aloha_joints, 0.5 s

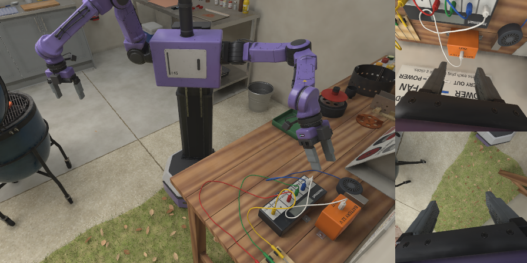R joints 166 -2 -39 108 32 -73 -23, 391 -465 1097, 0 0 -100, 0 100 0, 94. L joints 120 59 59 76 -84 -78 80, 660 511 1065, 48 38 -79, -61 79 0, 57. Torso joints 744. Base. Camera 1211 201 1644, -75 -11 -65, -12 99 -3
[2.088, 1.026, 1.023, 1.333, -1.464, -1.359, 1.400, 0.60, 2.898, -0.030, -0.685, 1.890, 0.556, -1.280, -0.403, 1.00, 0.744, 0.000, 0.000, 0.000]

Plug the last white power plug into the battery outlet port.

done
